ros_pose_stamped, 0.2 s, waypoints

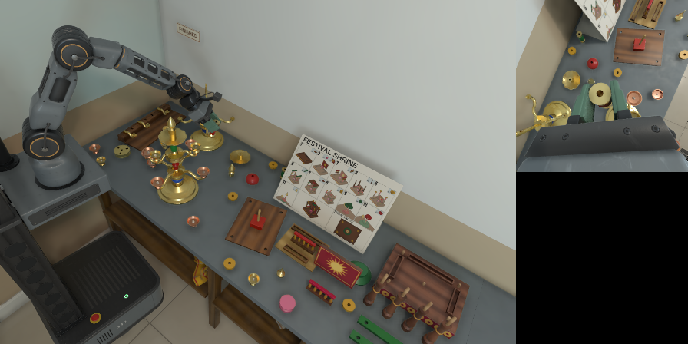R 561 -239 1097, 42 -51 -76, -77 -64 1, 27. Base. Camera -99 -1030 1879, 55 46 -70, 71 -70 9
pose: {position: {x: 0.5606, y: -0.2393, z: 1.0967}, orientation: {x: 0.849, y: -0.396, z: 0.315, w: 0.152}}
gripper: {position: 0.0274}
base: {forward: 0.0000, left: 0.0000, turn_left: 0.000}

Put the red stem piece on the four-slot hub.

pose: {position: {x: 0.5835, y: -0.1904, z: 1.1101}, orientation: {x: 0.861, y: -0.359, z: 0.332, w: 0.140}}
gripper: {position: 0.0233}
